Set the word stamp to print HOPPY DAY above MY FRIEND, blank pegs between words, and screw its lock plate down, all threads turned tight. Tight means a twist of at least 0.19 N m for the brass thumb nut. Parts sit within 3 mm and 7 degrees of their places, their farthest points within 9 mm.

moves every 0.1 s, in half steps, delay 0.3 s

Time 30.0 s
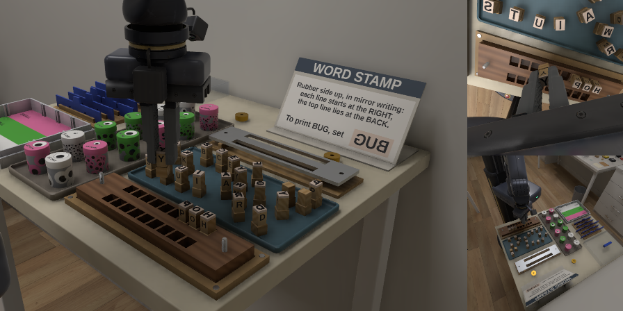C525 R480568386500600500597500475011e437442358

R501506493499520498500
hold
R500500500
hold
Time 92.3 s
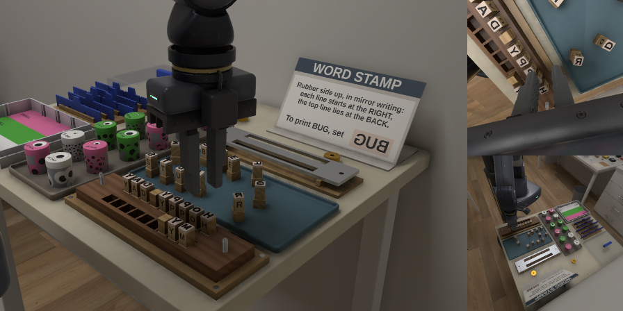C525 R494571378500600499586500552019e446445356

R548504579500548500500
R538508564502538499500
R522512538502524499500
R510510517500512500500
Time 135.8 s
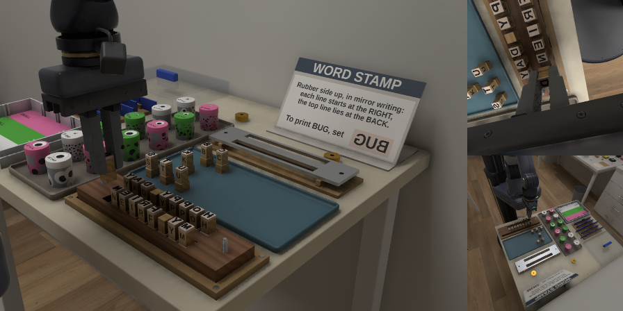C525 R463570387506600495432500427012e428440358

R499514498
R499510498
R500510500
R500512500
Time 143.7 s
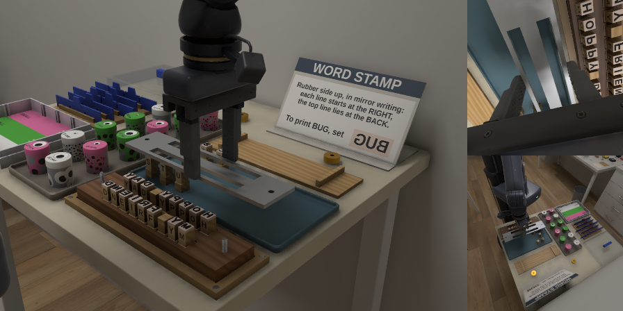C525 R493571388500600500432500426057e447446362

R480512476
R492508488
hold
hold
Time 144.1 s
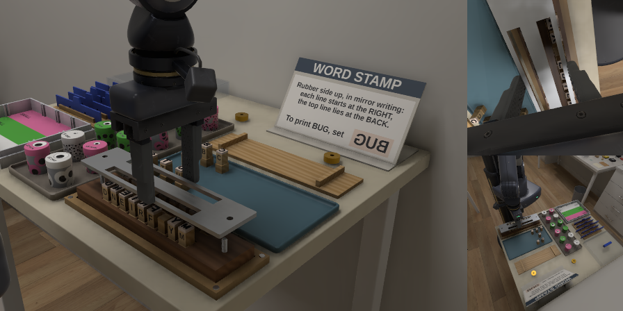C525 R482572375500600500432500426057e441443355

hold
hold
R501500502
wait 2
R500500500
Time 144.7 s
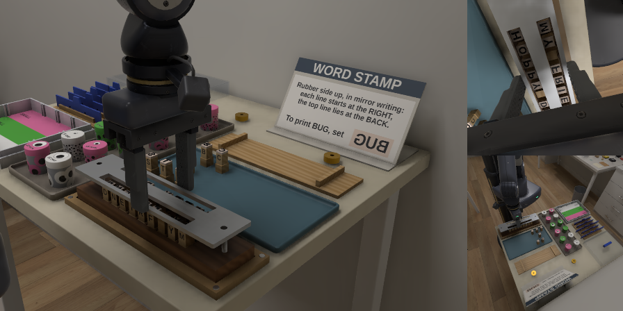C525 R481573374500600500432500426057e441443355

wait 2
R500500500
R500504500
R500506500
R500506500
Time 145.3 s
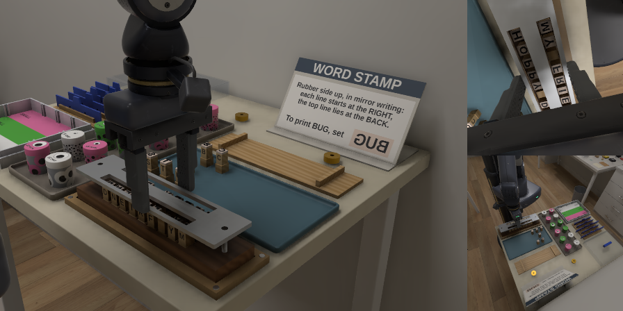C525 R482574374500600500432500426057e442443356

R500506500
R500506500
R499506498
R499504498
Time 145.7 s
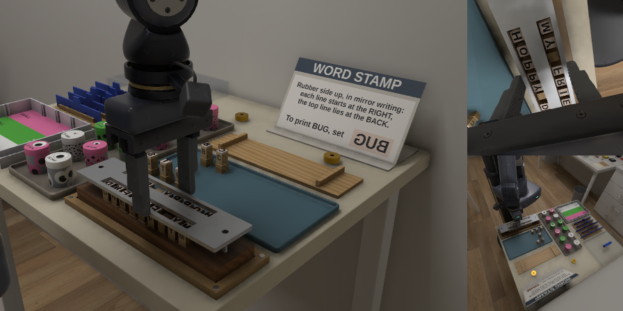C525 R482575374500600500432500426057e443444356

R500502500
hold
hold
hold
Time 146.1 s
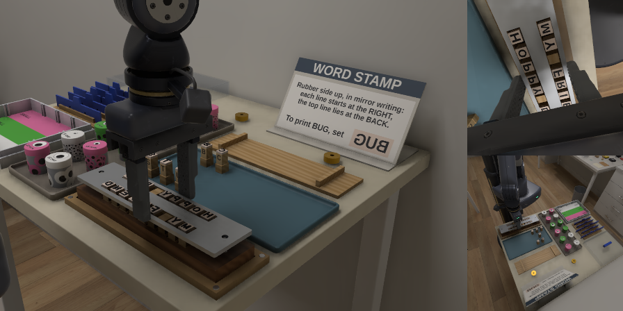C525 R482577374500600500432500426057e444444357

R500506500
R500514500
R499514498
R499510498
R500506500
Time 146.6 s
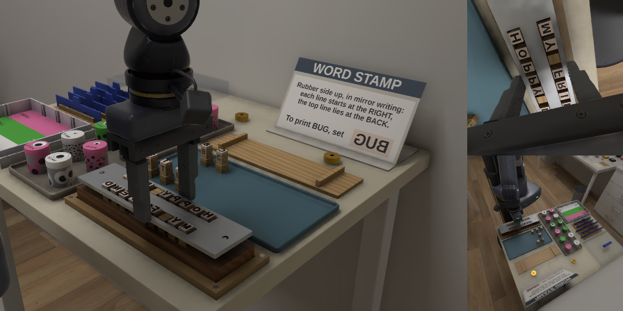C525 R482577374500600500432500426057e445445357

hold
hold
R500502500500500500510
R500502500500500500507
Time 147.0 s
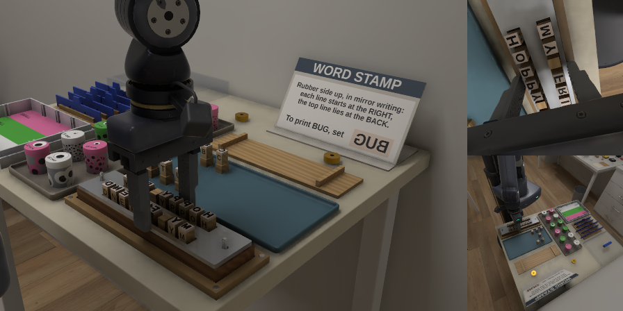C525 R482580374500600500432500426057e447446358

hold
hold
R498492501
R498482501
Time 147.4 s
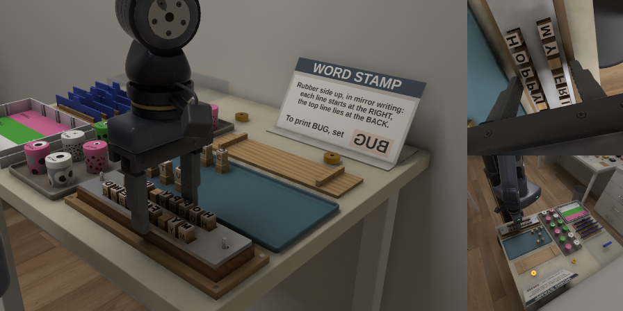C525 R482580374500600500432500426064e448446358

R499474498
R502470499
R500474500
hold
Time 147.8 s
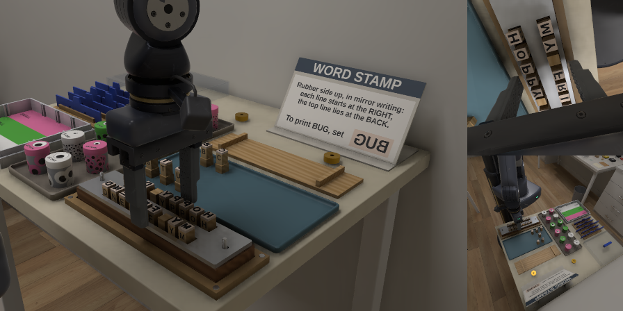C525 R482578374500600500432500426064e446445358

hold
hold
R500488500500500500472
R501476502
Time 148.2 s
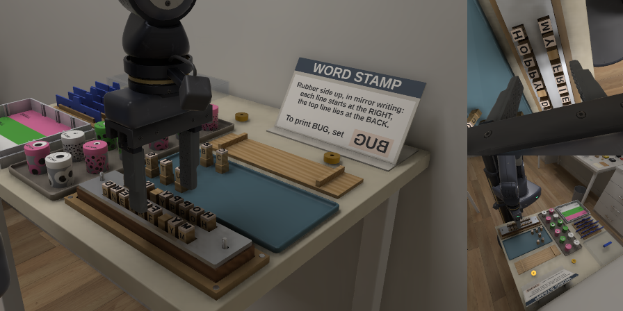C525 R482573374500600500432500426064e441443355

R503480512
R506490528
R513498558
R521500585
R524500599
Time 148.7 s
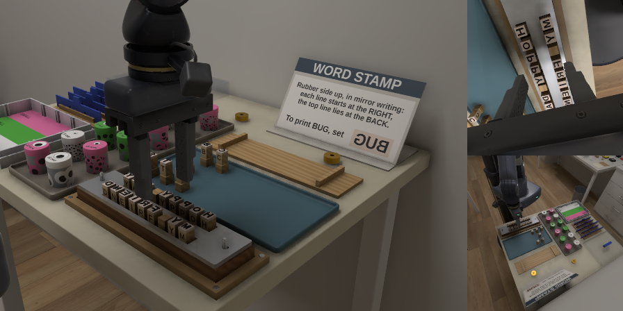C525 R482570375500600500432500426045e439442355

R524500605
R524500604
R525500603
R524500605
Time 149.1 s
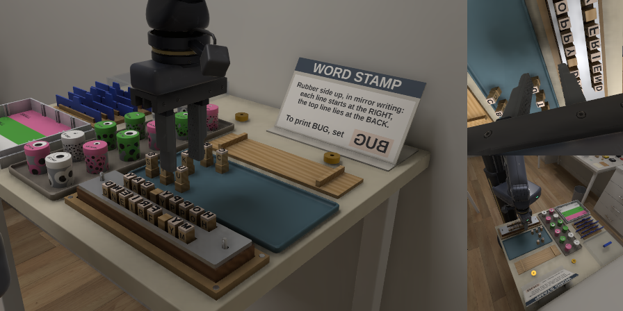C525 R486570392500600499432499426036e443445363

R524500604
R525500601
R525500603
R524498604
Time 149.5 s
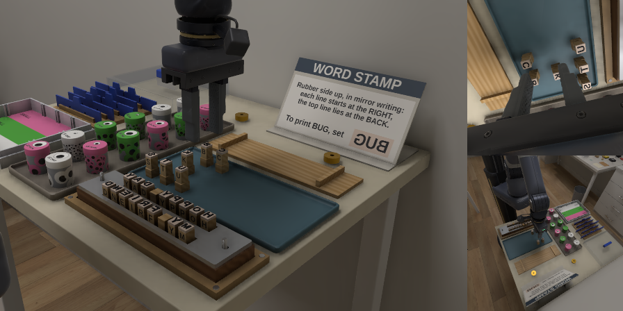C525 R492570416500600499432499426036e448452375

R524498604
R524500604
R525500603
R525498603
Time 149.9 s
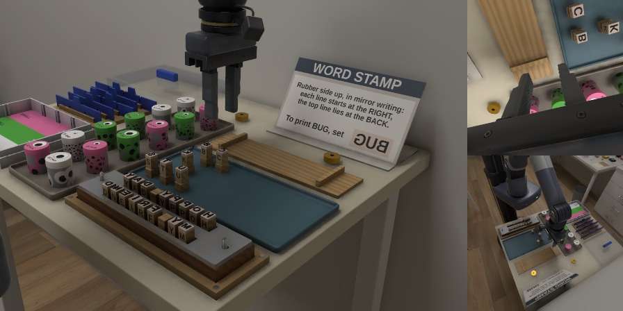C525 R497570439500600499432499427036e452461388

R523502597
R517516576
R513530547
R507532521
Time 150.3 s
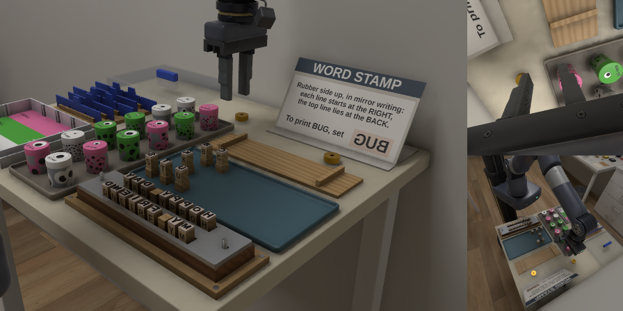C525 R503570462499600499432499427036e456476401

R503528505
R500514500
hold
R499498498
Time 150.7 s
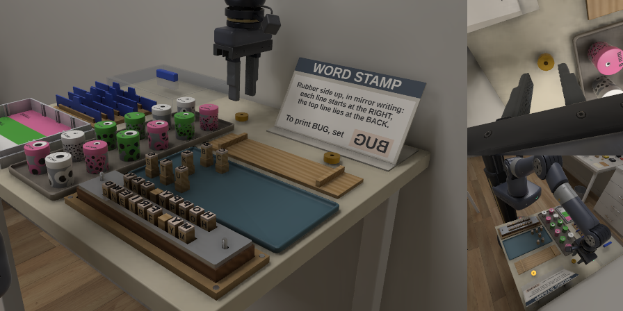C525 R505576474499600499432499427036e459490409

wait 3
R500498496
hold
R498496496
hold
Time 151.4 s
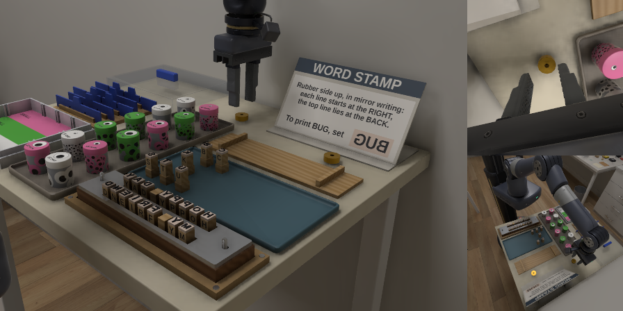C525 R505578474500600500432500427036e459491409

hold
hold
R500502496
R499506494
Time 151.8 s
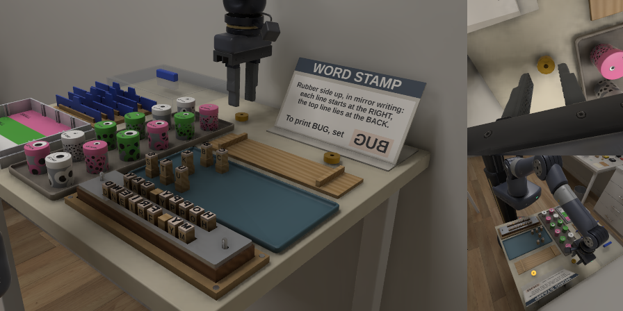C525 R505578474500600500432500427036e459490409

R499512494
R498516496
R499524498
R499526498
R499522498
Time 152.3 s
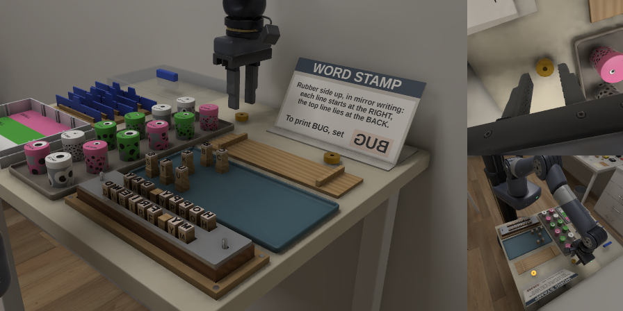C525 R505579473500600500432500427036e459490409

R499514498
hold
hold
hold
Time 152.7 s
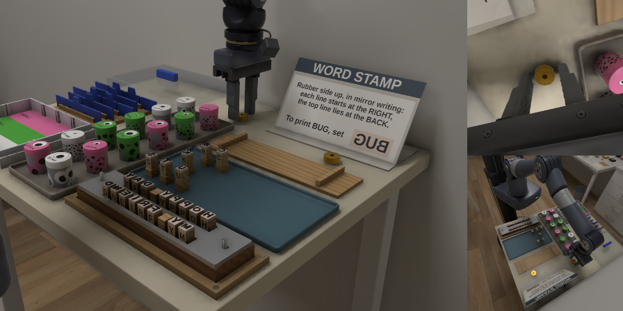C525 R505585473500600500432500427036e460492410

R499498498500500500477
hold
hold
hold
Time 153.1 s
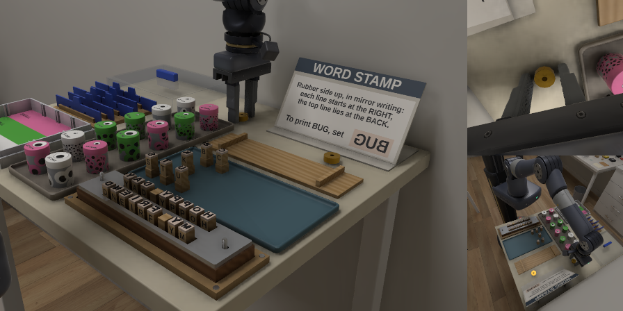C525 R505585473500600500432500427036e460493410

hold
hold
R500488500
R500470500
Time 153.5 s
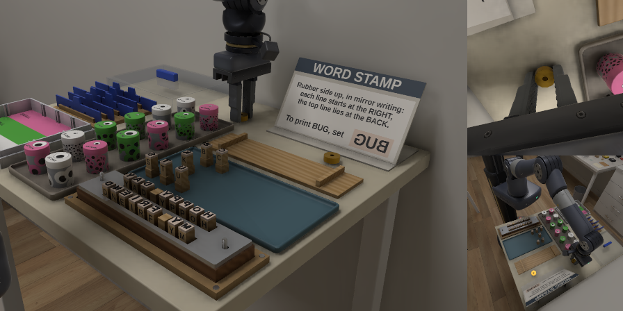C525 R505585473500600500432500427023e460493410

R499446498
R499424498
R496426491500498500500
R489448481500492500500
R477472460500480500500
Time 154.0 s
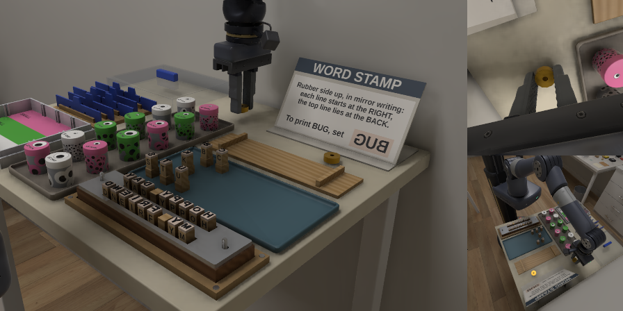C525 R505579473500600500432500427023e459490409

R460488433500466500500
R446494412500458500500
R441498406500454500500
R440498404498452501500
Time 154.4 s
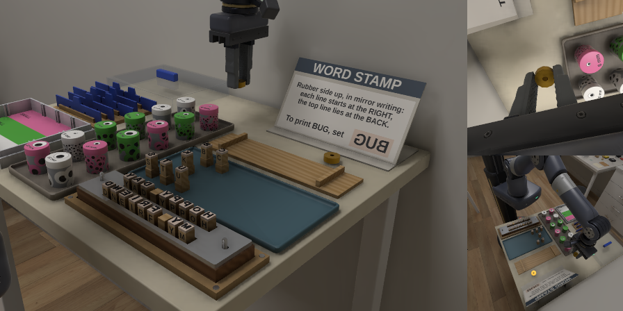C525 R503568469500600500438500422023e456480404

R442498403498454501500
R442498403500454500500
R440498404500452500500
R440500404498454501500
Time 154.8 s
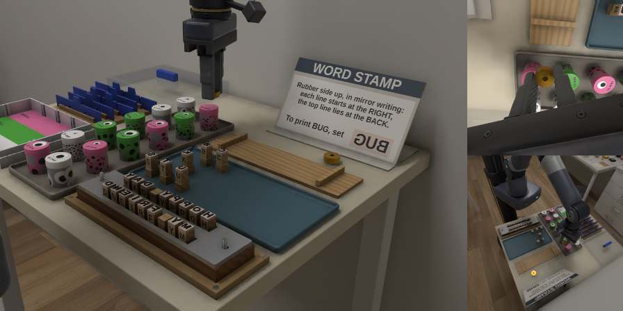C525 R491567449500600500468500405023e448462392

R443500405499454503500
R443498405499452503500
R442498403500452500500
R443498405500454500500
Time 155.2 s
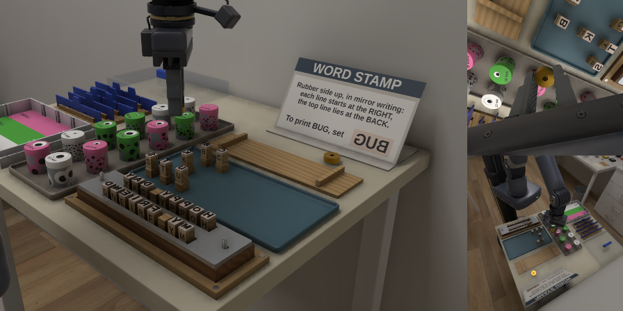C525 R478567429501600500503500400023e440450380

R445498409498456501500
R455500426498462501500
R468500451500474500500
R484500474500488500500
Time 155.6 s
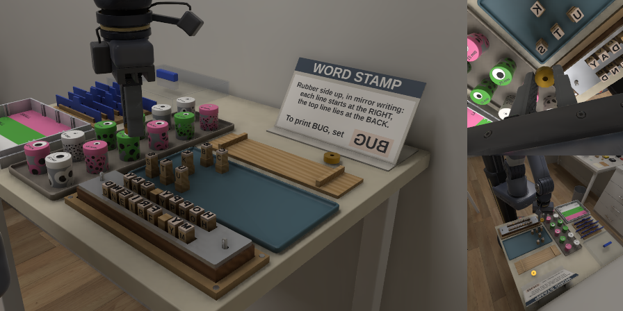C525 R465567408500600501539500408023e432442366

hold
hold
hold
hold
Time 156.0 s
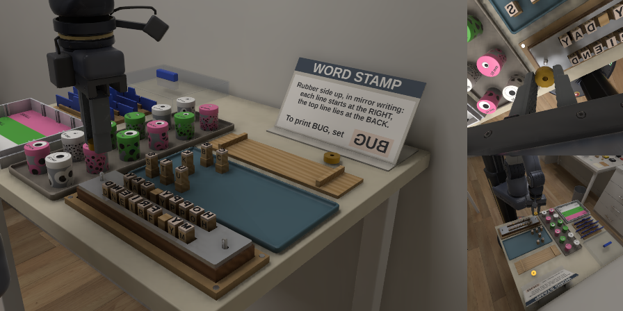C525 R458567396500600500557500418023e426439359

hold
hold
R501500502
hold
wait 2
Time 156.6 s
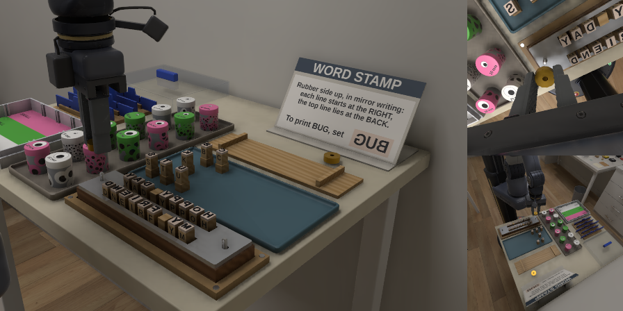C525 R458567396500600500557500417023e426439359

R502510499
R502520499
R499528498
R499530498
R500524500
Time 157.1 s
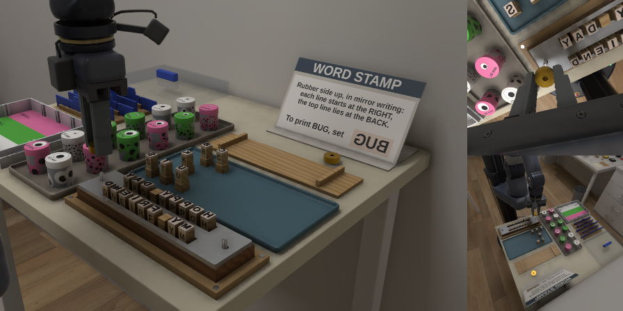C525 R458569397500600500557500417023e427440360

R500516500
R499512498
R499512498
R500510500
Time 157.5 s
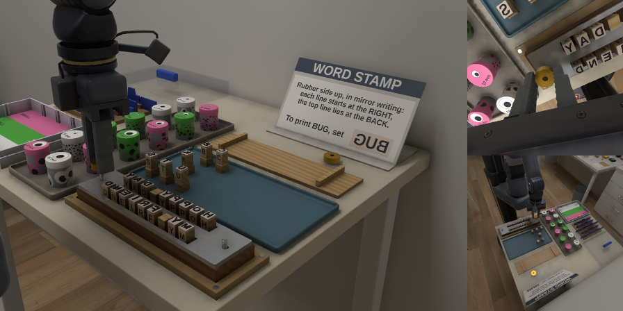C525 R458575397500600500556500417023e431442365

R500508500
hold
R500502500
hold
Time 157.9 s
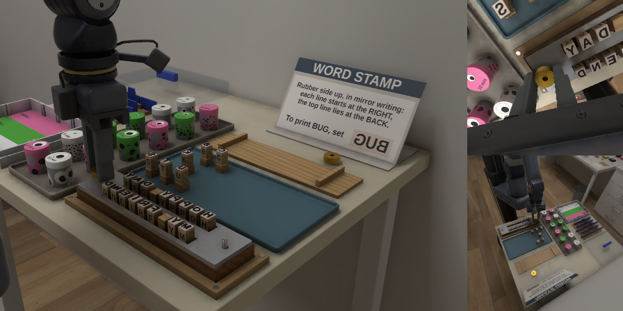C525 R458577396500600500556500417023e433443367

hold
R500502500500526500500
R500502500500556500500
R500502500500584500500
R500502500500606500500
R500502500500616500500
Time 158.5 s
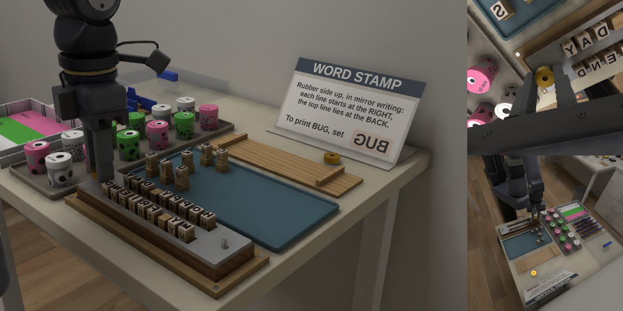C525 R458577397500600500550500413023e433443368

R500502500500616500500
R500502500500618500500
R500502500500616500500
R500502500498616501500
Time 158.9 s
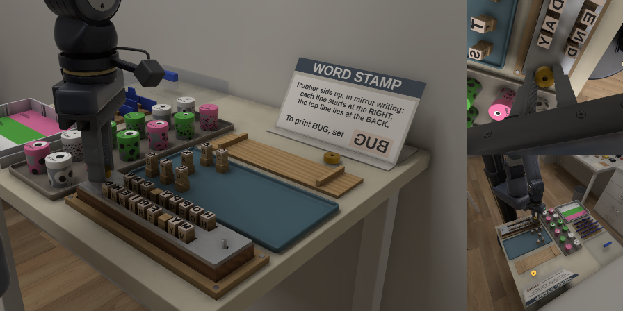C525 R458577397500600500479500402023e433443368

R500502500498616501500
R500502500500616500500
R500502500500618500500
R500502500498618501500
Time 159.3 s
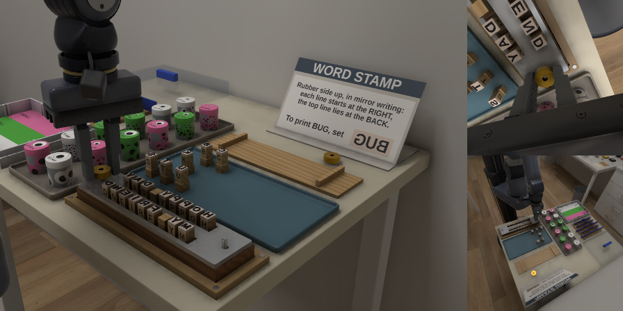C525 R458577397500600500411500454023e433443367

R500502500498618501500
R500502500500616500500
R500502500499616498500
R500502500499618498500
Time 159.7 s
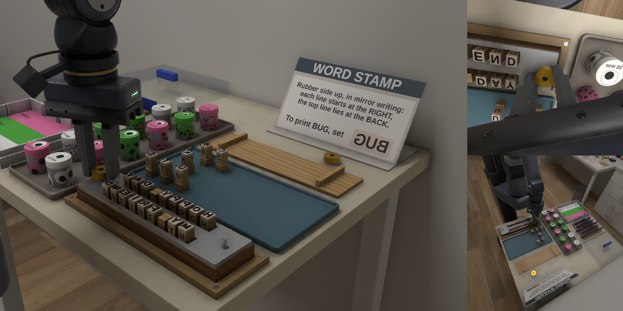C525 R458578397500600500408500539023e433443368

R500502500500618500500
R500502500500616500500
R500502500498616501500
R500502500498618501500
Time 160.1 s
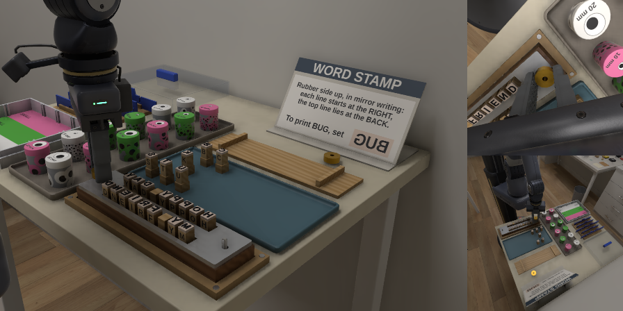C525 R458578397500600500472500596023e433443368

R500502500500618500500
R499502498500618500500
R500502500498618501500
R500502500498616501500
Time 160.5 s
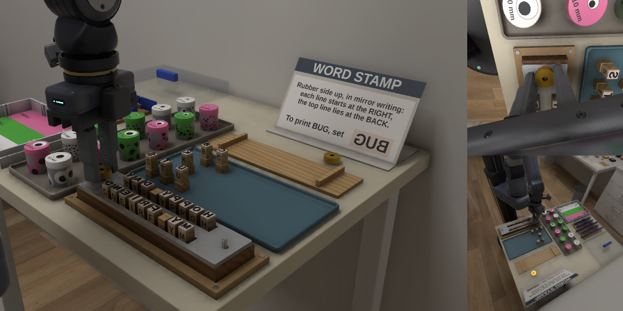C525 R458578397500600500556500583023e433443368

R500502500500614500500
R500502500500596500500
R500502500500572500500
R500502500500540500500
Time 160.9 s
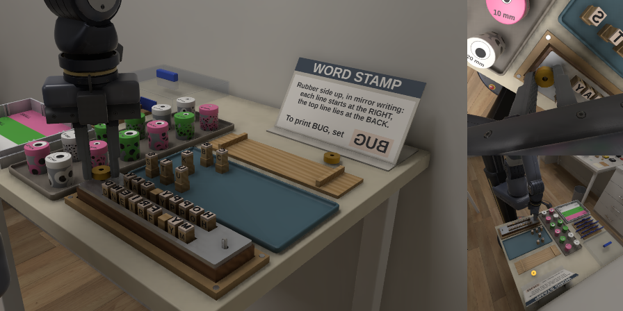C525 R458578397500600500599500510023e433443368

hold
hold
hold
R500502500500474500510
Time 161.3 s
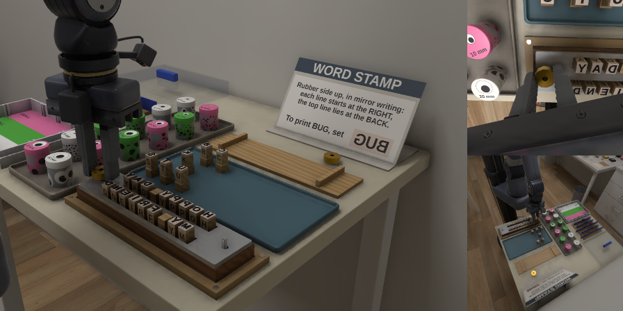C525 R458578397500600500591500458023e433443368

R500502500500442500509
R500502500500416500500
R502500499500396500500
R502498499500386500500
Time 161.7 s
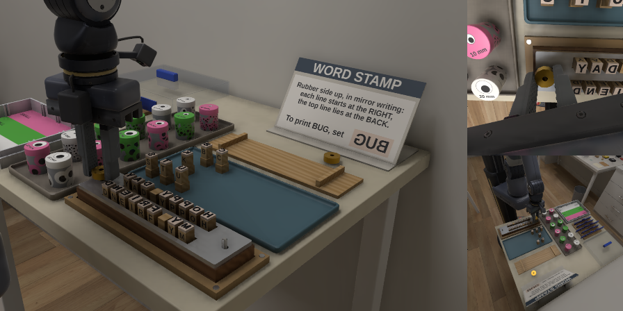C525 R458578397500600500593500464025e433443368

R499498498501384502500
R499498498501384502500
R500500500500384500500
R500500500500384500500
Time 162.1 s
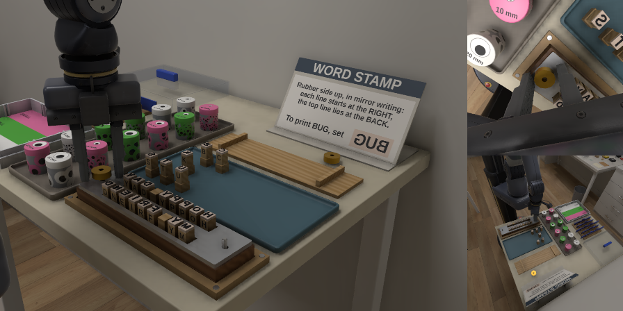C525 R458578397500600500593500536032e434444368

R500500500501386502500
R502498499501386502500
R500498500503384501500
R500500500502386499500
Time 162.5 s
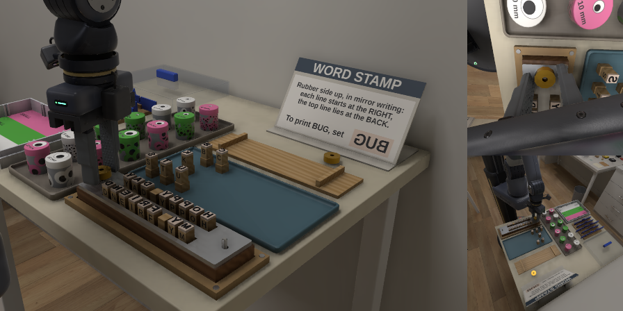C525 R458578397500600499530500595032e434443368

R499500498500386500500
R499500498500382500500
R500498500501382502500
R502498499500384500500
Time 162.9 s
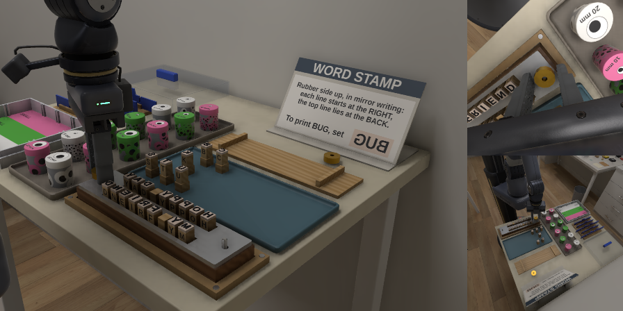C525 R458578397500600500447500585032e433443368

R502500499500386500500
R500500500500384500500
R500498500501382502500
R500498500501382502500
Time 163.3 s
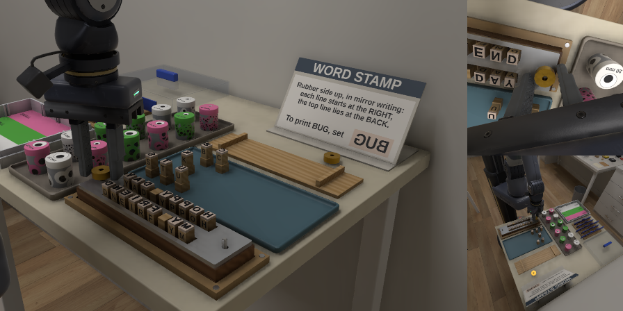C525 R458578397500600500401500512032e433443368

R500500500502386499500
R499500498502384499500
R499498498500384500500
R502498499500384500500
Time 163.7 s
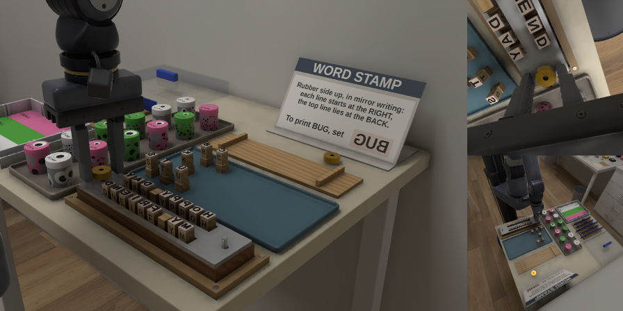C525 R458577397500600500428499431032e434443368

R500500500501388502500
R500500500501406502500
R500500500500430500500
R501500497500462500500
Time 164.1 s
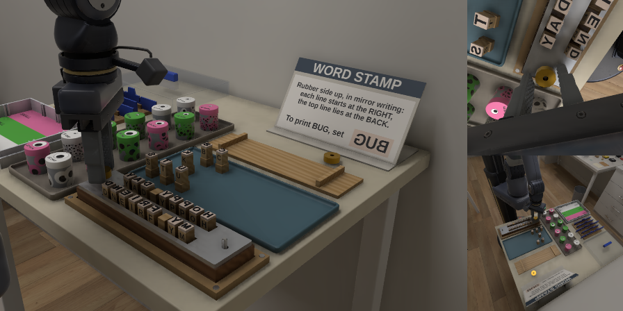C525 R458577397500600500507500400032e433443368

R499500498500488500500
hold
R500498500
R502498499500500500480
